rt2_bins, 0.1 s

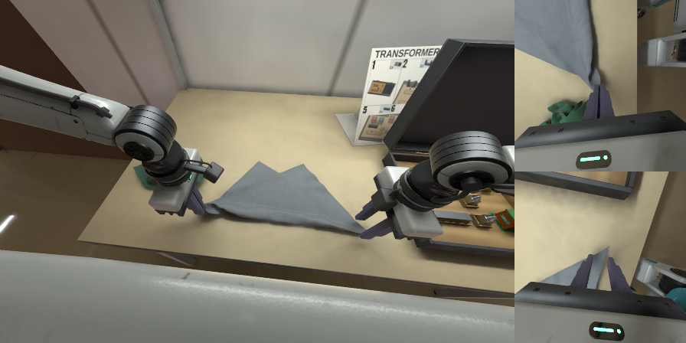R 309 -248 835, 0 0 -100, -100 -1 0, 36. L 309 176 845, 0 0 -100, -100 0 0, 2. Base. Head 6 54. Camera 143 7 1268, 58 6 -81, 10 -100 0

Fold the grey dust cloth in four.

0 131 129 137 128 128 134 183 128 128 128 128 128 128 255 128 128 128 128 128
